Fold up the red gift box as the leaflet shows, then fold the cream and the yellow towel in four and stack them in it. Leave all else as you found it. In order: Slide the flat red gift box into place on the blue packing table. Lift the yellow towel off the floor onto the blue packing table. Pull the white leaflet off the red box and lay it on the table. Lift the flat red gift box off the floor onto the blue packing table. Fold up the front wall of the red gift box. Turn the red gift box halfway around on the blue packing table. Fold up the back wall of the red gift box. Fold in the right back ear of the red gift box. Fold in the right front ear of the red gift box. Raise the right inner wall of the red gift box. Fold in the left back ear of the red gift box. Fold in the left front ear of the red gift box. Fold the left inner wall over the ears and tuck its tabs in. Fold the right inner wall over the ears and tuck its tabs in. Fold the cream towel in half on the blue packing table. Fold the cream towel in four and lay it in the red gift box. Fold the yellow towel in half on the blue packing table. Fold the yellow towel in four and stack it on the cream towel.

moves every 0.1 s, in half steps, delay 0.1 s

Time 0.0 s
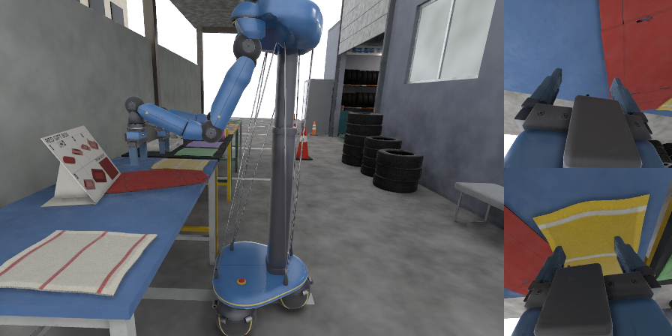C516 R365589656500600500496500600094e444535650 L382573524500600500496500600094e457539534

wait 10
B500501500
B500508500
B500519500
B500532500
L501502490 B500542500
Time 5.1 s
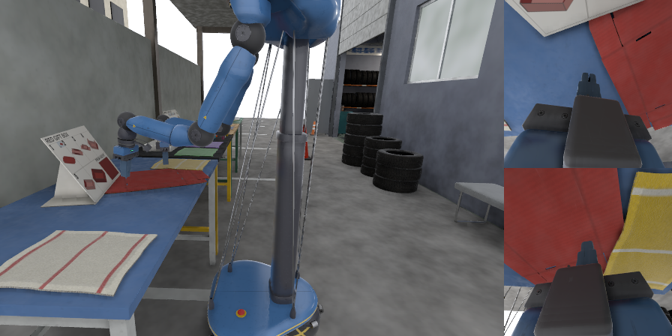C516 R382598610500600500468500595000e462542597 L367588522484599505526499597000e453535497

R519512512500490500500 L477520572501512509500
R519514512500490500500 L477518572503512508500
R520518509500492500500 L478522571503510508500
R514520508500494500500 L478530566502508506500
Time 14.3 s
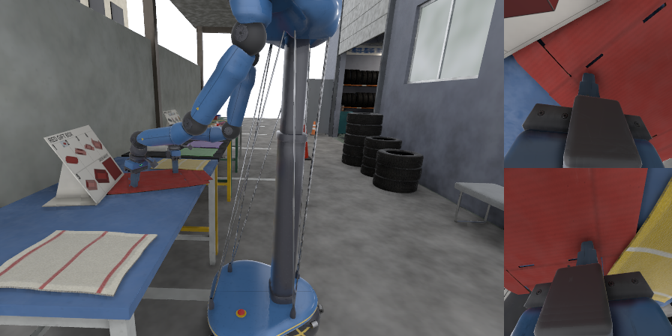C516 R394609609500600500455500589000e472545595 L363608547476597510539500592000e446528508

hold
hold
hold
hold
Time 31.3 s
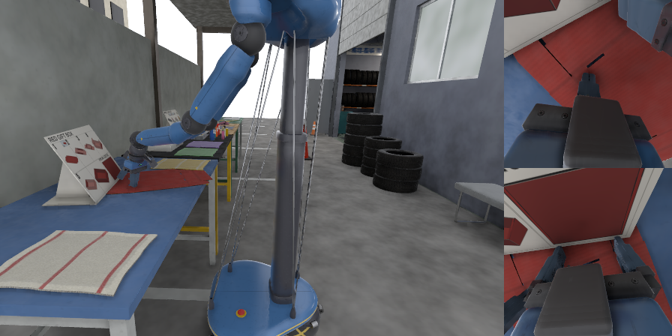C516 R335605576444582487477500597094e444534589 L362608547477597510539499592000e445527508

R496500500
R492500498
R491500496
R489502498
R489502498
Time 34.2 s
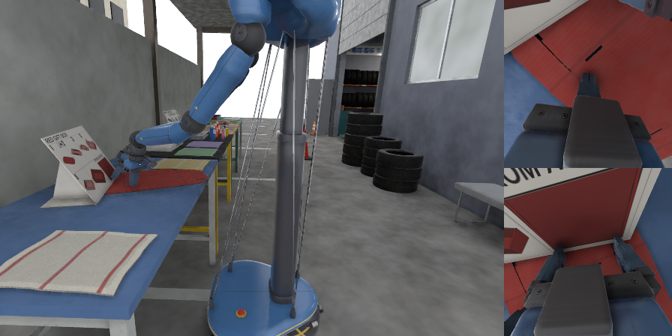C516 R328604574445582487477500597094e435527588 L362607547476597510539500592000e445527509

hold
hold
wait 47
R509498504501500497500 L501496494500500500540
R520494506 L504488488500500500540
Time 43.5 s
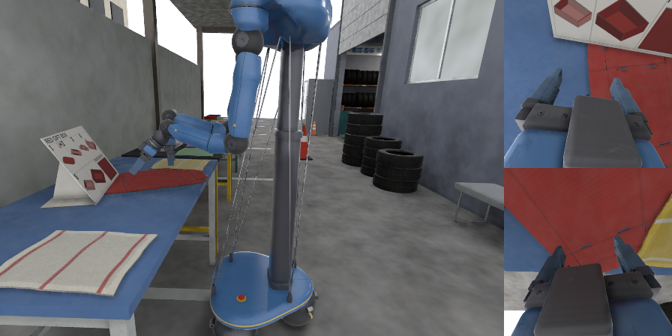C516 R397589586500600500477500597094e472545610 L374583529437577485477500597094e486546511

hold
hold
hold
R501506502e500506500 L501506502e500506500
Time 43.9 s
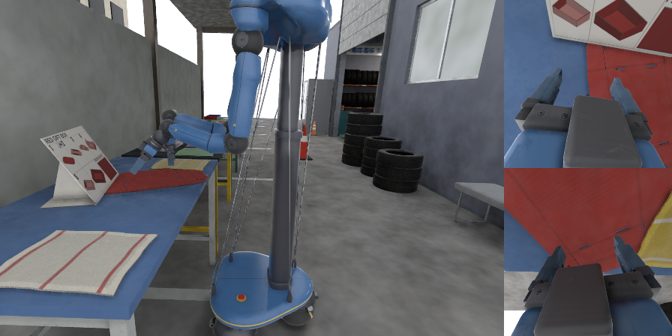C516 R397589586500600500477500597094e472545610 L374583528437577485477500597094e486546511

R499520503e500520500 L499520503e500520500
R501536502e500534500 L501536502e500534500
R500546500e500540500 L500546500e500540500
R499548498e500540500 L499548498e500540500
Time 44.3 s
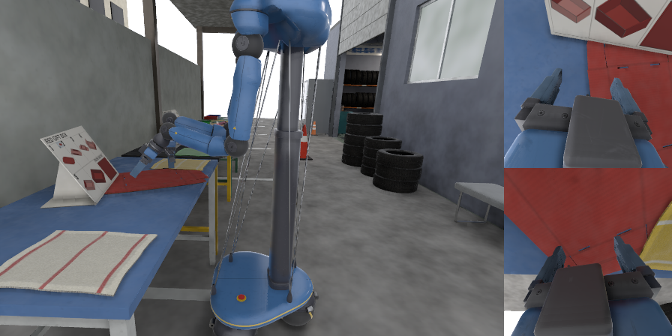C516 R397595586500600500477500597094e472551610 L374589529437577485477500597094e486553511

R499544498e500540500 L499542498e500540500
R500538500e500540500 L500538500e500540500
R501532502e500540500 L501534502e500540500
R500522500e497536499 L501522502e500536500
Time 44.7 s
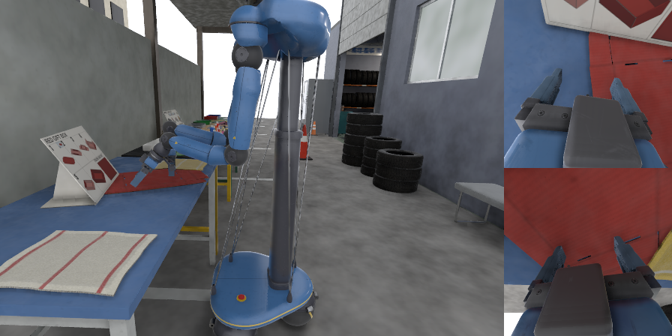C516 R397605586500600500477500597094e472560610 L374598529437577485477500597094e486562511

R500508500
hold
hold
L502500499
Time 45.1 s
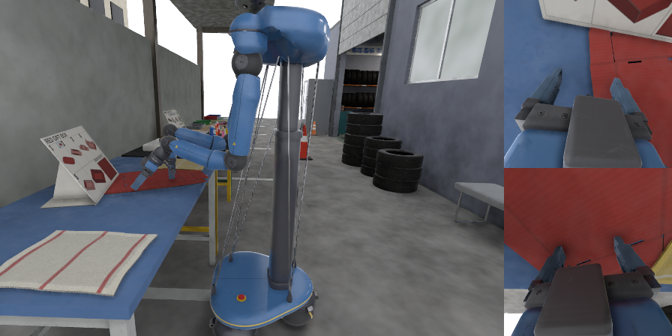C516 R397606586500600500477500597094e472562610 L374600529437576485477500597094e486564511

hold
R500502500
R500506500
R500508500
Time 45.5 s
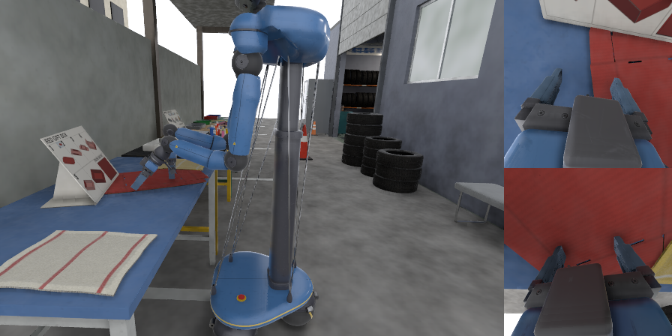C516 R397607586500600500477500597094e472562610 L374600529437577485477500597094e486564511

R502506499
R502506499
R500506500
R500504500
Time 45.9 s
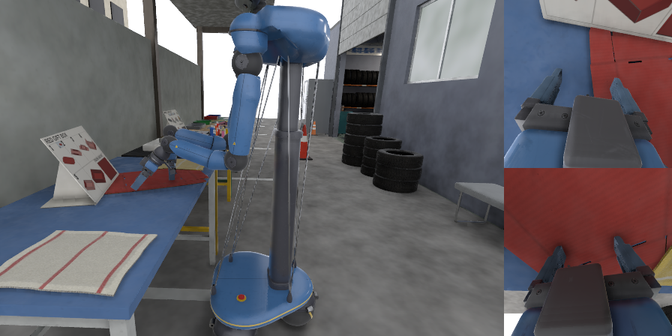C516 R397608586500600500477500597094e472562610 L374600529437577485477500597094e486564511

R500502500
R500502500
R500502500
R500504500
hold
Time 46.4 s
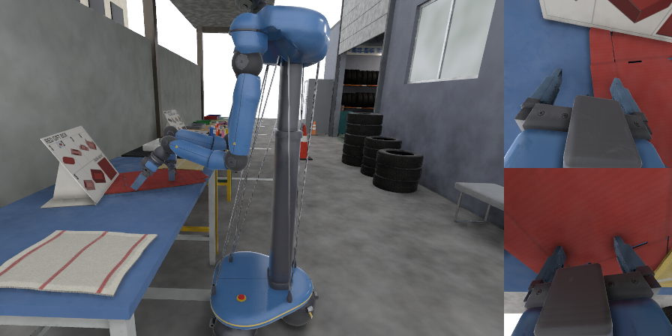C516 R397609586500600499477501597093e472562610 L374600529437576485477500597094e486564511

R500506500
hold
R500500500500500500500
hold
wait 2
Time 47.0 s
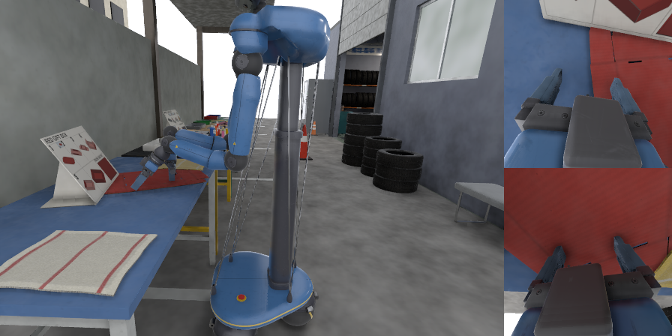C516 R397609586500600499477501597094e472563610 L374600529437577485477500597094e486564511

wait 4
R499500503
hold
hold
hold
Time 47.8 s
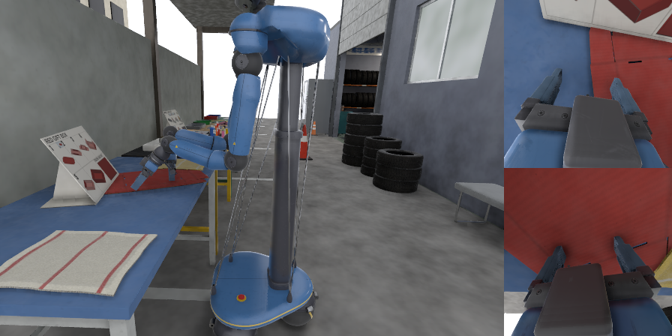C516 R397609586500600499477501597093e472563610 L374600529437577485477500597094e486564511

hold
hold
R502502499
R502504499
R500506500
R500506500502500499500
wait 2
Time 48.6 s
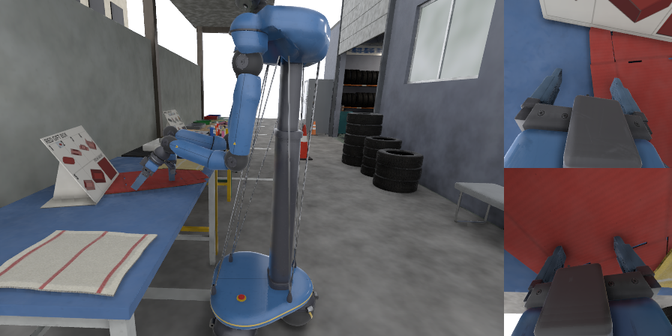C516 R397609586500600500477500597093e472562610 L374600529437576485477500597094e486564511

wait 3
R502506499
R504506500
R509506499
R514506500
R520506502
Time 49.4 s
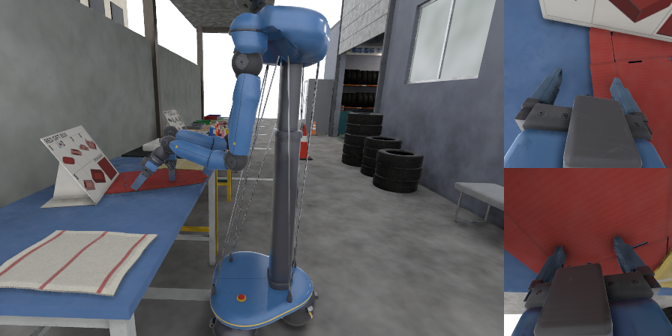C516 R398609586500600499477501597094e473563611 L374600529437577485477500597094e486564511

R527506502
R530506502
R530506502
R530506502
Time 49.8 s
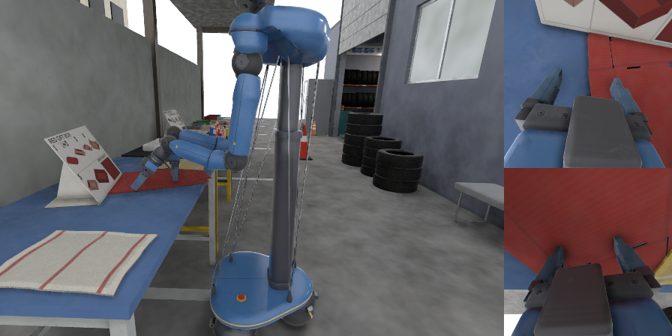C516 R402609586499600499477500597094e478564612 L374600529437576485477500597094e486564511

R530506502
R532506501
R532506501
R530506502
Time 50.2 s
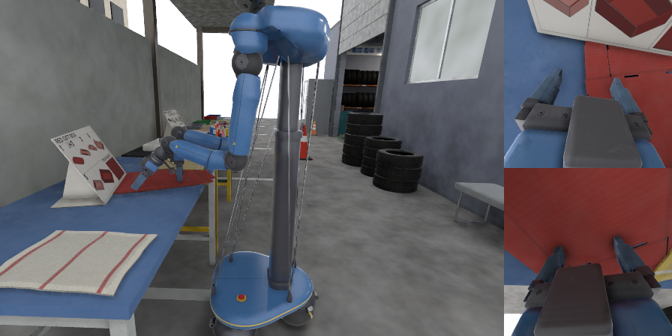C516 R408609587499600499477500597094e483564614 L374600529437577485477500597094e486564511

R530506502
R530506502
R530506502
R530506502
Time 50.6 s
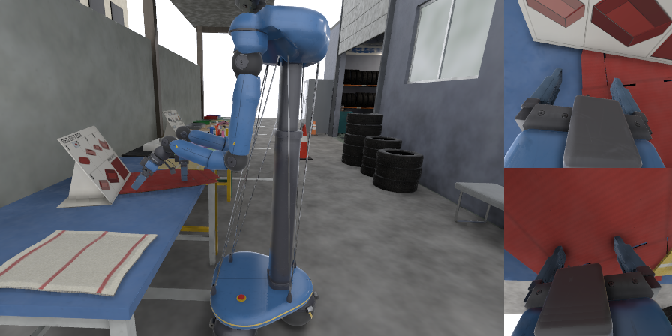C516 R414609587499600499477500597094e488564615 L374600529437577485477500597094e486564511

R530506502
R530506502
R530506502
R529506501
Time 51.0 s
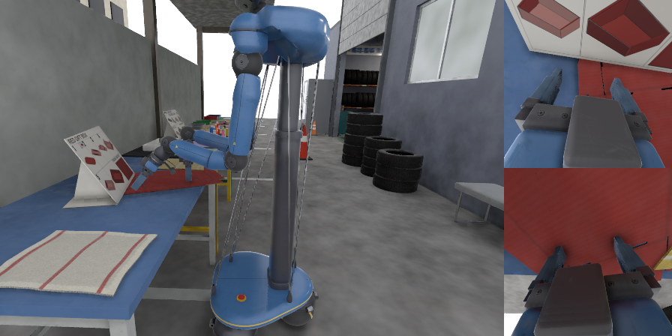C516 R420609587499600499477500597094e493564617 L374600529437577485477500597094e486564511

R526506500
R523506502
R518506503
R514506500
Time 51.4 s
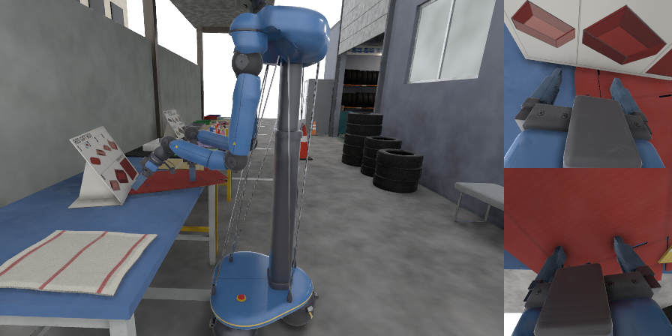C516 R424609587499600499477500597094e497564619 L374600529437577485477500597094e486564511

hold
hold
hold
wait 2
L497500507
